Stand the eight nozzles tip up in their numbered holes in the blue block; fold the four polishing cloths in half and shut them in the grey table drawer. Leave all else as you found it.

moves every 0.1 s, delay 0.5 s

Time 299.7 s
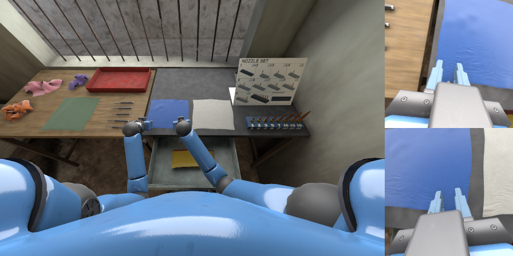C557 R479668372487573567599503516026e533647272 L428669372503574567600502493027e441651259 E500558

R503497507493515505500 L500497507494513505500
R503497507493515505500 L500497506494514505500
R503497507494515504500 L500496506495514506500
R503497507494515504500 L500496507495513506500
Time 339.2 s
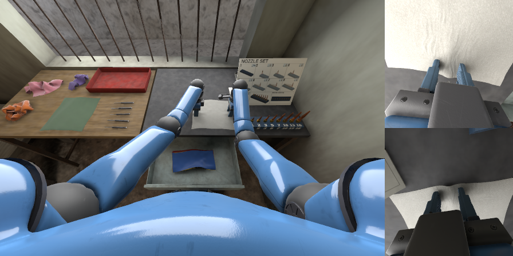C557 R563675394500600500498500400037e556624315 L504675395500600500497500400039e474607323 E500558

R500504500499500500493 L500505500500500500493
hold
hold
hold
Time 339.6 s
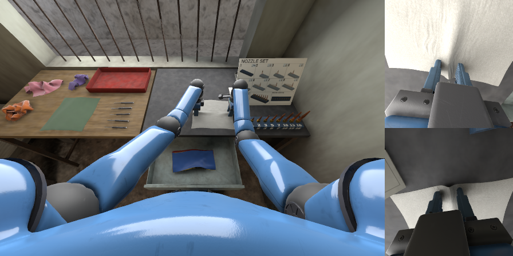C557 R563675394500600500498500400032e556623315 L504675395500600500497500400032e474607323 E500558

R500504500500500500494 L500505501500500500493
hold
R500505500
hold
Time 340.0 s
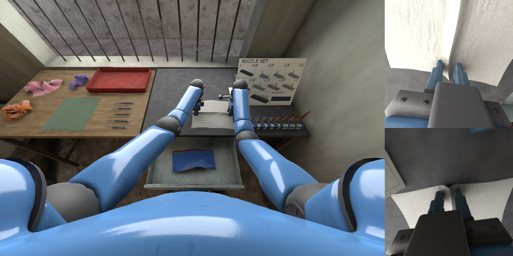C557 R563675394500600500498500400025e556624315 L505675395500600500497500400026e474607322 E500558

R500505501499500501493 L500505500500500500493
hold
hold
R500504500500500500500 L500506501
R500504500500500500495 L500506501500500500495
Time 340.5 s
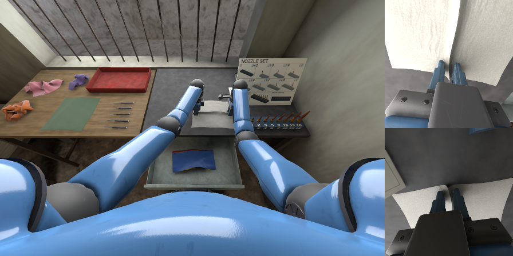C557 R563675394501600500498500400020e556624315 L505675395500600500497500400020e474607323 E500558

hold
hold
L500505500
R500505501499500500495
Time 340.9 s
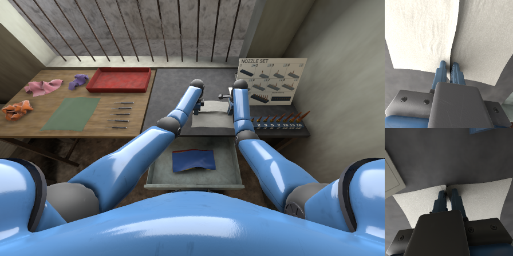C557 R563675394500600500498500400014e556624315 L505675395500600501497501400014e474608322 E500558

L500505501499500500495
L500506501
R500504501
hold
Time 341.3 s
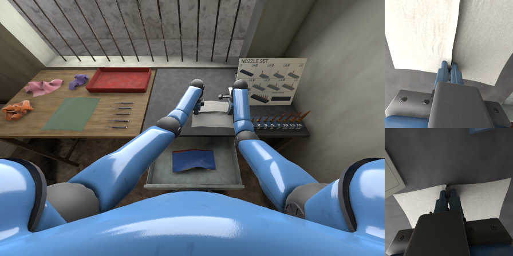C557 R563675394500600500498500400008e556624315 L505675395500600501497501400009e474608322 E500558

hold
hold
hold
R500505501
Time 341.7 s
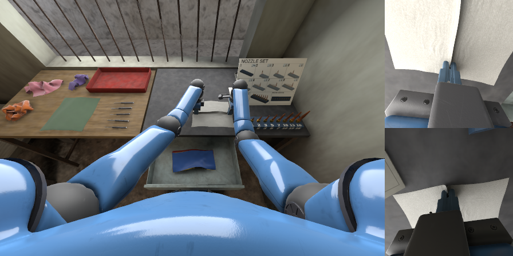C557 R563675394500600500498500400002e556624315 L505675395500600500497500400003e474607323 E500558

L500505501
hold
R500504501 L500506501
hold
hold
R500505501
L500505501
hold
R500504501 L500506501
hold
hold
R500505501
L500505501
hold
R500504501 L500506501
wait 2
R500505501
L500505501
hold
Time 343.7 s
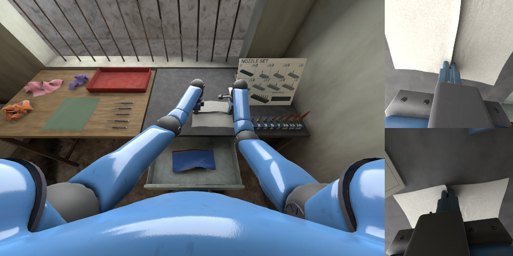C557 R563675394500600500498500400002e556624315 L505675395500600500497500400003e474607323 E500558

R500504501 L500506501
hold
hold
R500505501
L500505501
hold
L500506501
R500504501
hold
hold
R500505501
L500505501
hold
R500504501
L500506501
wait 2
R500505501
L500505501
hold
L500506501
R500504501
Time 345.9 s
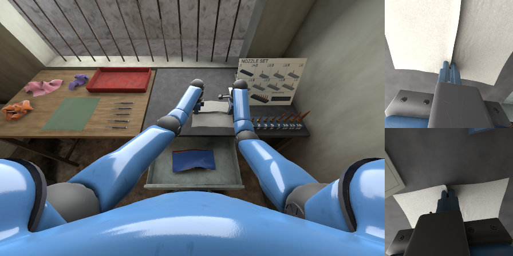C557 R563675394500600500498500400002e556624315 L505675395500600500497500400003e474607323 E500558

hold
hold
R500505501
L500505501
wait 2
R501499501502500500500 L500500501503500499500
R501493501505500500500 L500494500505500499500
R500485500508500501500 L500485499507500500500
R500478497509500501500 L500477497509500500500
R500476495509500500500 L499475496510500500500
R500476496510500500500 L498476496510500500500
R499477497510500500500 L498478496509500500500
